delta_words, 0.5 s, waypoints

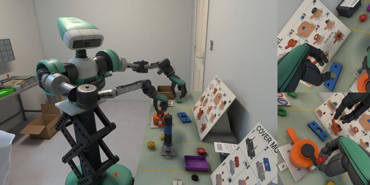R 109 505 1069, 1 100 2, 93 -1 37, 12, tips 15 32 124, 24 60 126, 6 59 125, -10 43 56, -22 42 51. L 229 439 1135, 0 100 1, -85 0 52, 23, tips 15 -28 124, 24 -65 125, 6 -66 126, -10 -40 66, -21 -39 60. Base. Camera 621, -2 33 94, 100 5 0

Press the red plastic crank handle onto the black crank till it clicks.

R down 11 close 12t501511497i499495498m500495498r500500500l500500500 L right 0 open 1t500500500i500500500m500500500r500500500l500500499 B500500500
